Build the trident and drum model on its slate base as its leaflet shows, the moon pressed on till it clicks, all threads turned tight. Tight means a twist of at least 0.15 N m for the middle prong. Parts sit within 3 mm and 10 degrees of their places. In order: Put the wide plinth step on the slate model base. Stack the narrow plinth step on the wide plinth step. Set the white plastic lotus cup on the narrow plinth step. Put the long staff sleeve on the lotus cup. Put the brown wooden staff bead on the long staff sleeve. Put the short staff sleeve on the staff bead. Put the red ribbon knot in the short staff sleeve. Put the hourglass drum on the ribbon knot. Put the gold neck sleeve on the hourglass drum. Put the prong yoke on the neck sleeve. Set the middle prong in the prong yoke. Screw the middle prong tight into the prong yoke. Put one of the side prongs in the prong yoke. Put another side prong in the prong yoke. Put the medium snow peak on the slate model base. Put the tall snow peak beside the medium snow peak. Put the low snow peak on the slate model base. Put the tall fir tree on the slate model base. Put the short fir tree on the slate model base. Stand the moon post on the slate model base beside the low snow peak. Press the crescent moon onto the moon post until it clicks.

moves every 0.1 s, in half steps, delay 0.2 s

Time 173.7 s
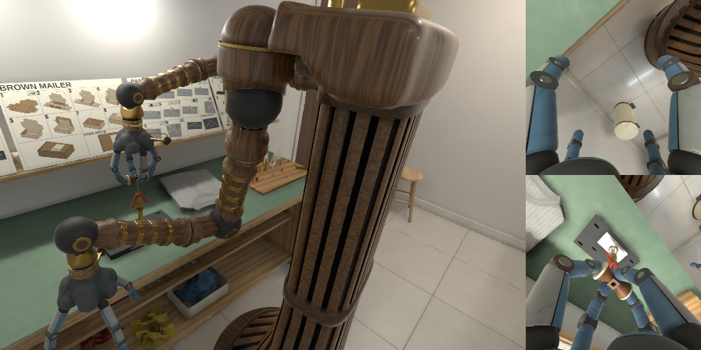C527 R400631486499600500430499428066t500458678i517500681m500543680r482500681e468538564 L407682381500600500558500582195t500610679i610500679m500390679r390500679e483643446

R504542501500516500500
R504522501500518500500
R504512501500514502500
R504502501500508502500
hold
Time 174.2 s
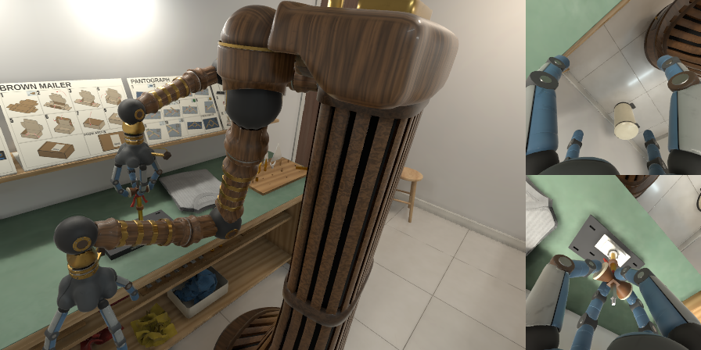C527 R400643486499600500425499434066t500458678i517500681m499543680r482500681e468545562 L407682381500600500558500582195t500610679i610500679m500390679r390500679e483643446

hold
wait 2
Rt500494499i503500500m500503499r497500500
Rt500495499
Rt500495499i503500500m500503499r497500500
Rt500492500i503500500m500505500r496500500
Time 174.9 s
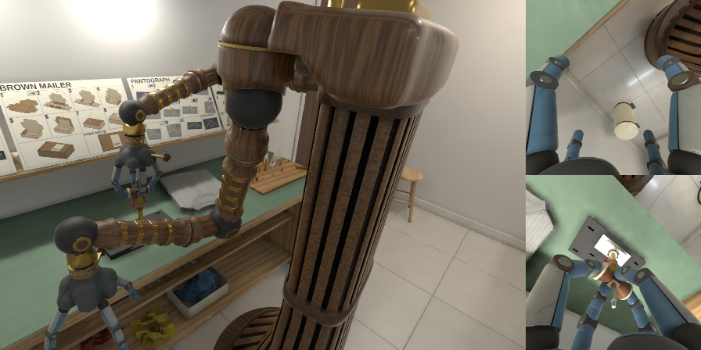C527 R400644486498600500422498438067t500457678i517500681m499544680r482500681e468545562 L407683381500600500558500582195t500610679i610500679m500390679r390500679e483643446

Rt500493501i503500500m500505500
Ri503500500m500505500r497500500
Rt500498501i503500500m501505500r497500500
Ri503500500r497500500
Ri503500500r497500500
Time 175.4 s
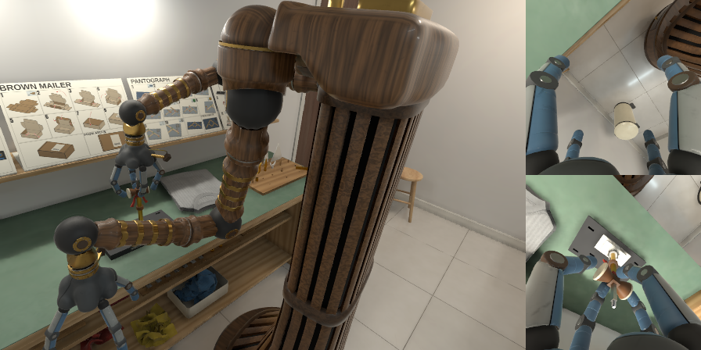C527 R400644486498600500422498438084t500447678i522500681m499551679r477500681e468545562 L407682381500600500558500582195t500610679i610500679m500390679r390500679e483643446

Rt500499500i503500500r497500500
Ri503500500r497500500
Ri503500500r497500500
Ri503500500
R502486500i502500499r499500499
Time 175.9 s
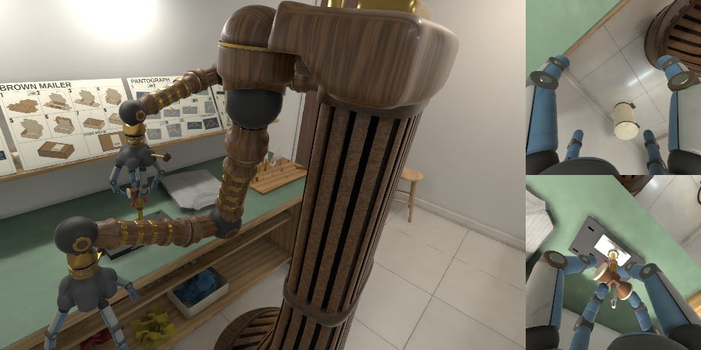C527 R400644486498600500422498438089t500445679i526500680m500554679r473500681e468545562 L407683381500600500558500582195t500610679i610500679m500390679r390500679e483643446

R502468500i500500499r500500499
R504442501i499500499r501500499e498466502
R504424501r502500498e500454502 Le498500498
R504430499
R502450498r501500499
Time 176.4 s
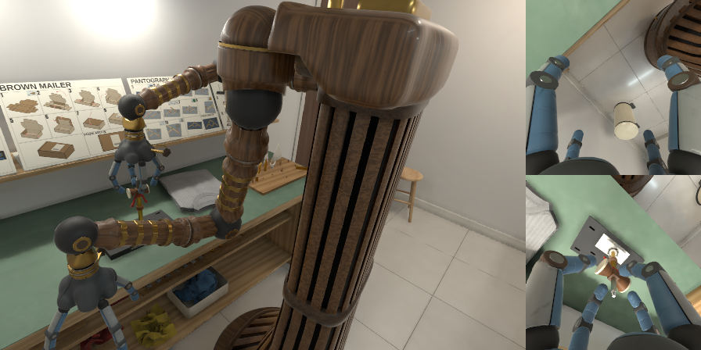C527 R400637486497600500422498438090t500445679i528500679m500554679r471500680e468541563 L407683381500600500558500582195t500610679i610500679m500390679r390500679e482644445

R504478501500500498500
hold
hold
hold
R509500508t500502500i496500499m500497500r502500500
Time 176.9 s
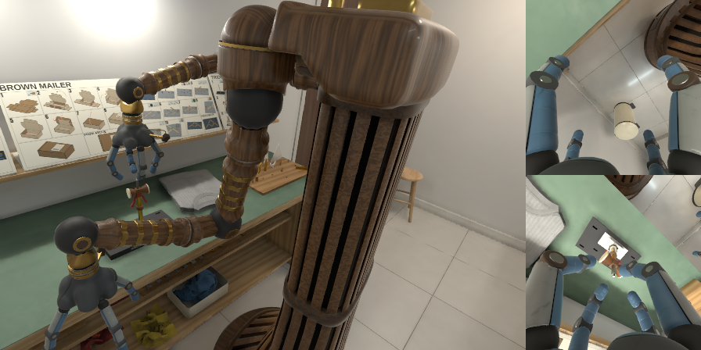C527 R400626486498600500422498438090t500445679i528500679m500554679r473500678e468535564 L407683381500600500558500582195t500610679i610500679m500390679r390500679e483643446

R515500517t500508500m500491500r503500500
R524500533500502500500t500511500i497500500m500488500
R534500549500506500500t500511500m500488500e525494541
R545502565502506500500t500511500m500488500e537490556 Le498500498
R553504577502508500500t500511500m500488500e545494563
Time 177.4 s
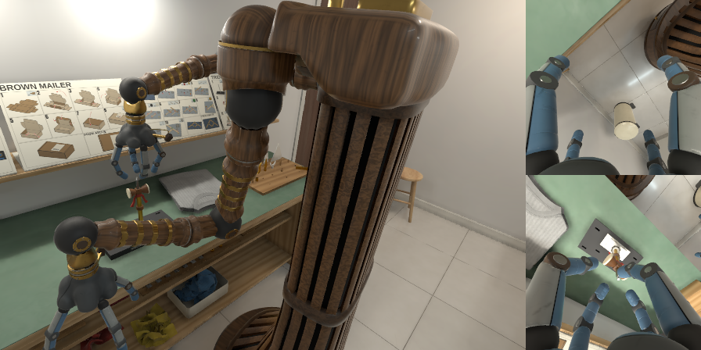C527 R402626490498600500421499438075t500452679i524500679m500547679r475500679e471535568 L407683381500600500558500582195t500610679i610500679m500390679r390500679e483643446

R562510583502510498500t500511501m500487500e554498569 Le499508496
R565510587502510498500t500512500m500487499e559494568
R570518586502510498500t500502499i496500498m500496498r504500499e563498567
R570518584502512498500t500509495i485500492m500486493r515500493e567500565
R572520582502512498500t500504500i501500500m500498500r500500501e570504562
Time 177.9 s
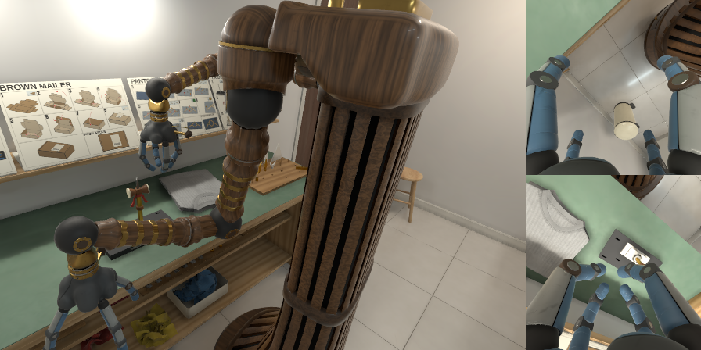C527 R415628509498600502417499444043t500468679i524500679m500531679r476500678e484532586 L407683381500600500558500582195t500610679i610500679m500390679r390500679e483643446

R575522581502512498500t500508497i492500496m500490496r507500496e573502558
R573524581502512498500t500513494i484500490m500482490r516500490e575500555
R573524579502512498500t500499502i506500503m500503503r494500503e574500548
R573524579502512498500t500499501i501500501m500501501r499500501e577502545
R575524579502514498500t500493505i514501507m500510507r487501507e583502544
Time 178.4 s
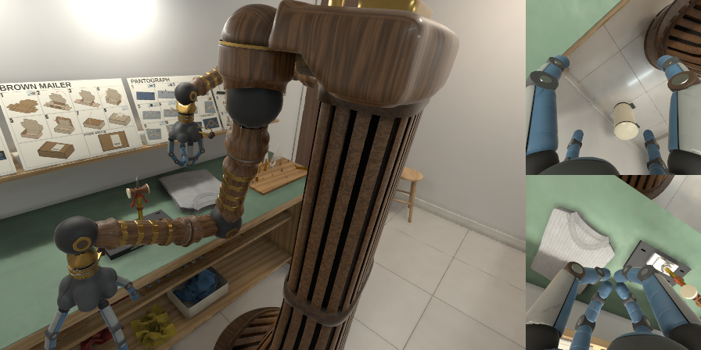C527 R433634532498600504412500453020t500479676i515500675m500518675r485500675e504532603 L407682381500600500558500582195t500610679i610500679m500390679r390500679e483643446

R575526579504514501500m500506503r492500503e586504540
R575526577504512501500t500497502m500506503e583502534
R573526577502512498500i503500501e584502530
R573528577502512498500e585500526
R573528577504512501500e587500522
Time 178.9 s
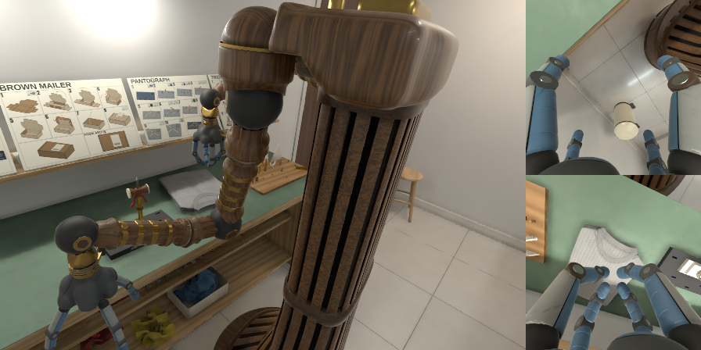C527 R455642556498600507406501465027t500476679i523500679m500523679r477500678e528532615 L407682381500600500558500582195t500610679i610500679m500390679r390500679e482643445

R573528577504512501500e588500518
R574530575502514500500e589502514
R574528575504514501500e586500510
R574530575504512501500e582502505
R572532574504512501500e583504503
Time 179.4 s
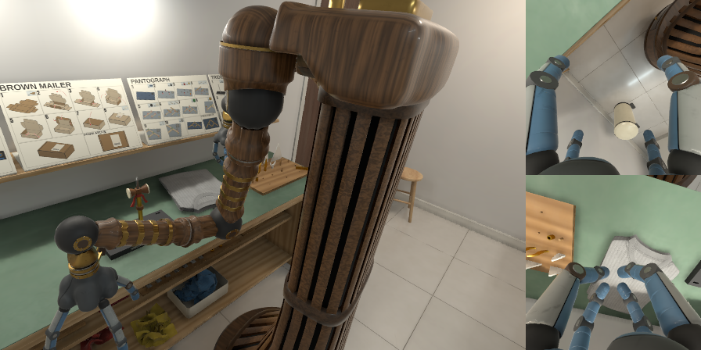C527 R475650577499600509403501477028t500476679i524500679m500524679r476500679e553532621 L407682382500600500558500582195t500610679i610500679m500390679r390500679e482643445

R572534574502512500500e578508498 Le500498502
R572536574504512501500e576510496
R570540572504512501500e569516492
R567542569504512501500e560514493 Le500500500
R561552564504512501500e550524493
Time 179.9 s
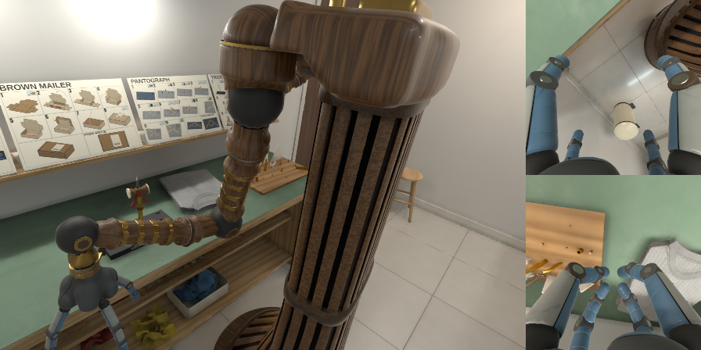C527 R494660599499599511401501488028t500476679i524500679m500524679r476500679e577533622 L407682382500600500558500582195t500610679i610500679m500390679r390500679e482643446

R555558557502510500500
R543562543502508500500
R531554528
R517540515502502500500
R511526508502502500500e511538494
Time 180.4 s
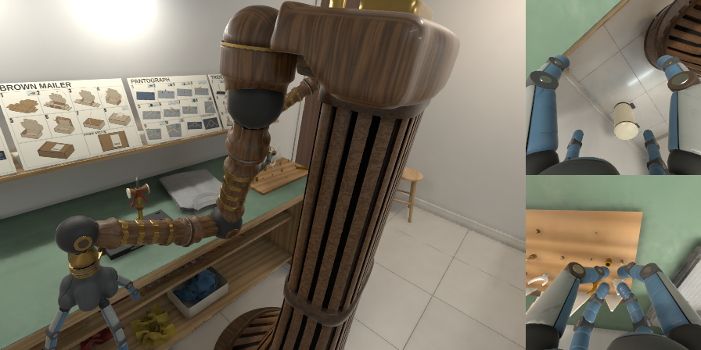C527 R510675616500599513400500498028t500476679i524500679m500524679r476500679e591540620 L407682382500600500558500582195t500610679i610500679m500390679r390500679e482643445

R506514501e516536493
Re516530493
R500500498
hold
hold
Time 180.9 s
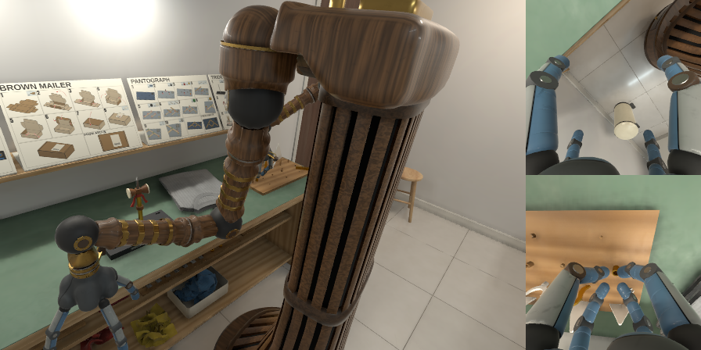C527 R513682619500599513400500500028t500476679i524500679m500524679r476500679e595549618 L407682382500600500558500582195t500610679i610500679m500390679r390500679e482643445

hold
hold
hold
R501496496
R497496495
hold
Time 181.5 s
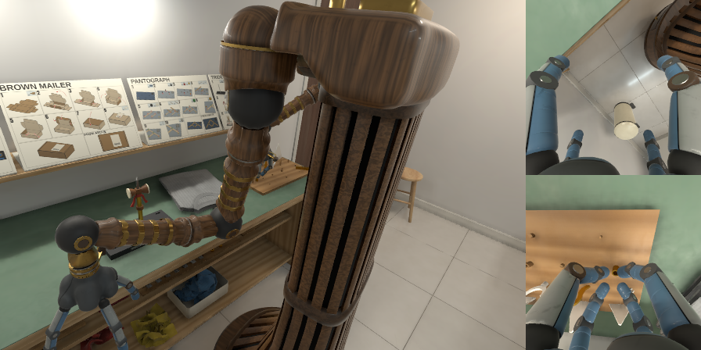C527 R513682619500599514400500499028t500476679i524500679m500524679r476500679e595550618 L407682382500600500558500582195t500610679i610500679m500390679r390500679e482643445

hold
hold
R501506496
R501514496
R498524498
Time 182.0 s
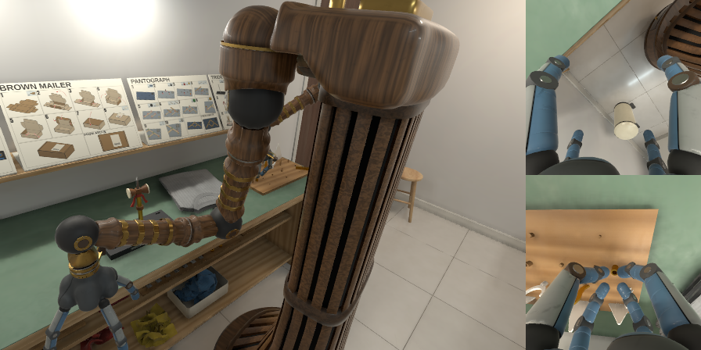C527 R512682619500599514400500499028t500476679i524500679m500524679r476500679e595550618 L407682382500600500558500582195t500610679i610500679m500390679r390500679e482643445

R498528498
R498522498
R501512496
hold
hold
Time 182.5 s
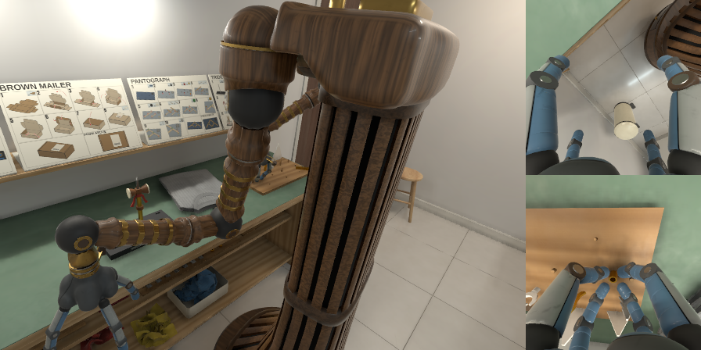C527 R512689619500599513400500499028t500476679i524500679m500524679r476500679e594555618 L407682382500600500558500582195t500610679i610500679m500390679r390500679e482643445

R500498498
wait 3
Rt500505500i495500500m500495500r504500500
hold
Rt500505500i495500500m500495500r505500500
Rt500505500i495500500m500494500r505500500
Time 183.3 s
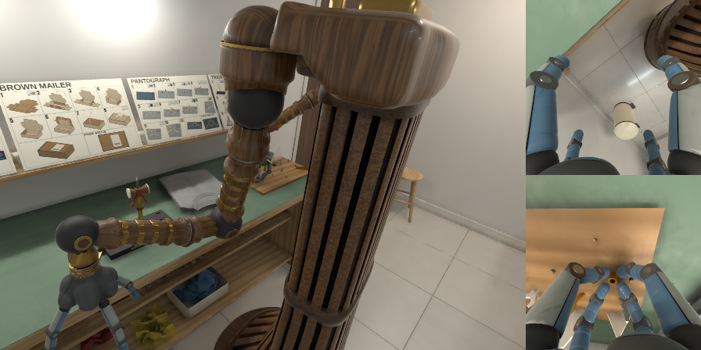C527 R512689618500599514400500499026t500477679i523500679m500523679r477500679e594555618 L407682382500600500558500582195t500610679i610500679m500390679r390500679e482643445

Rt500505500i495500500m500495500r505500500
Rt500505500i494500500m500494500r505500500
Rt500500499i494500499m500499499r500500499
Rt500504498i495500497m500493497r505500497
Rt500509495i489500493m500487492r512500493
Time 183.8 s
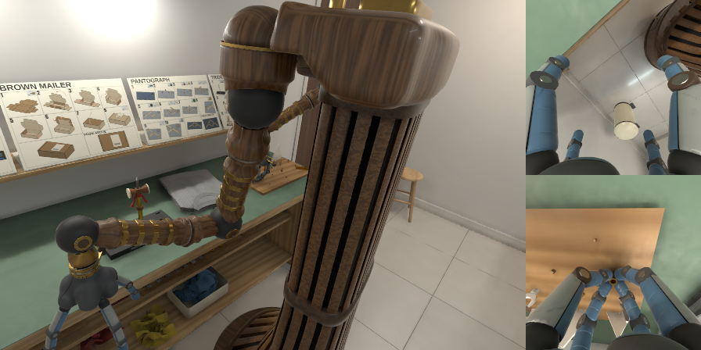C527 R512689618500599514400500499013t500484680i516500680m500517680r483500680e594555618 L407682382500600500558500582195t500610679i610500679m500390679r390500679e482643445

Rt500510495i488500493m500485492r514500493
Ri489500493m500486492
Ri488500493r513501493
hold
Rt500510495m500486492r514501493
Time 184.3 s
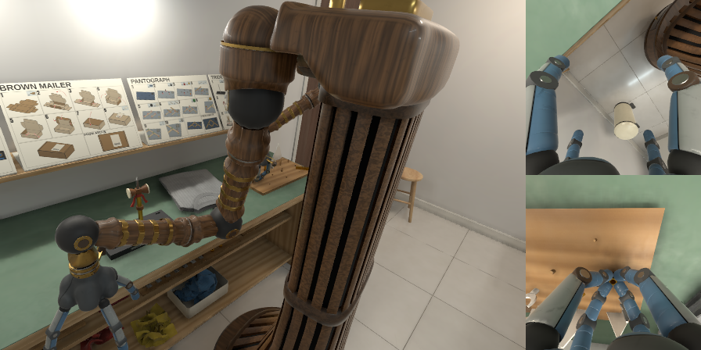C527 R512689618500599514400500499011t500485679i514500679m500515679r484499679e594555618 L407682382500600500558500582195t500610679i610500679m500390679r390500679e482643445

Rm500485492
R500494498t500510494i487500492m500485491r514501492
R499486496m500484491r515501492
R492468488i486499492
R482448474t500511494r515501491
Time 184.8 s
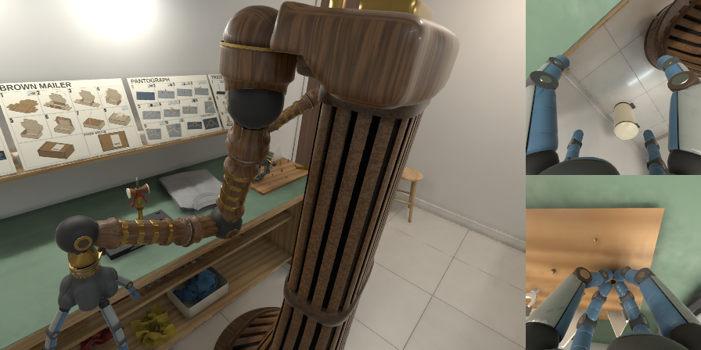C527 R512689618500599514400500499010t500486679i514500678m500515679r484500679e594555618 L407682382500600500558500582195t500610679i610500679m500390679r390500679e482643445

R467434459m500483490e478466510
R454432443i485499491r517501490e459470513
R442436430t500512493i484499490m500481489e449482513
R438442428e439488513
R437446425m500482489
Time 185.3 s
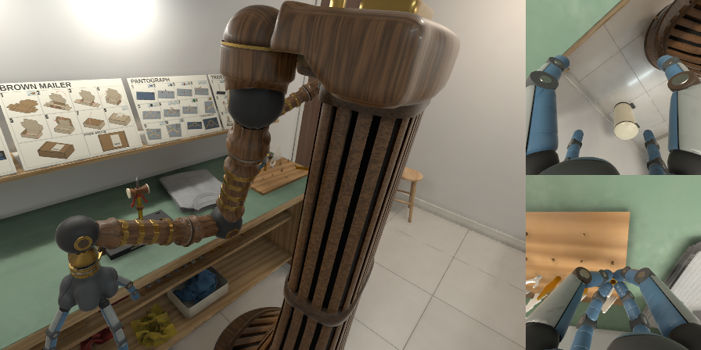C527 R505675610500599514400500499010t500486679i514500678m500515679r484500678e590548619 L407682382500600500558500582195t500610679i610500679m500390679r390500679e482643445

R435450421
R436454419
R436456419e414500504
R433456421e406498501
R433456421e405500497
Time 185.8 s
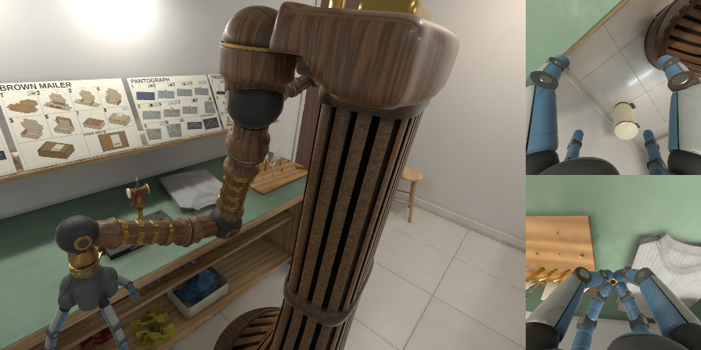C527 R488661590500599514400500500010t500486679i514500678m500515679r484500678e573547622 L407682382500600500558500582195t500610679i610500679m500390679r390500679e482643446

R434458419e400504490
R433458421e401504486
R433458421e400500481
R435460421e399500475
R435460421e402498472
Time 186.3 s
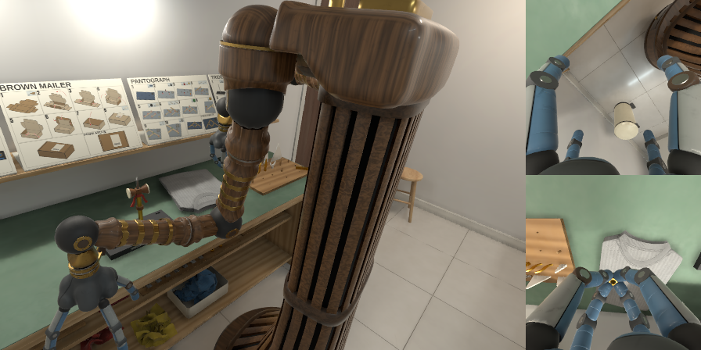C527 R468649566500599514400500500010t500486679i514500678m500515679r484500678e547547620 L407682382500600500558500582195t500610679i610500679m500390679r390500679e482643446

R433460421e401498465
R434460419e403498462
R435460421e403496454
R435460421e409492453
R435460421e410492447
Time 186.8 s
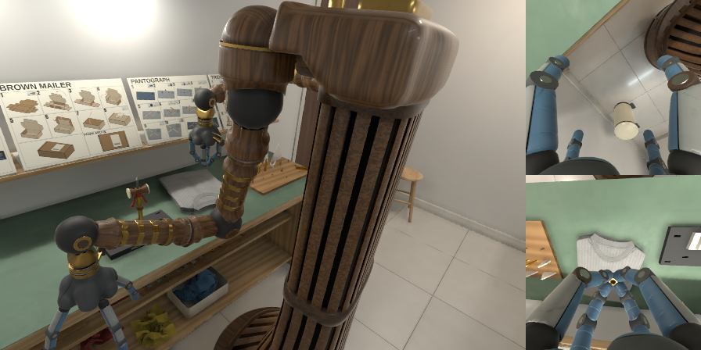C527 R449638545500599514400500500010t500486679i514500678m500515679r484500678e520546612 L407682381500600500558500582195t500610679i610500679m500390679r390500679e482643446

R433462421e411492441
R433462421e418490440
R435462421e421490434
R435464421e427490434
R436466419e428490428 Le500500500
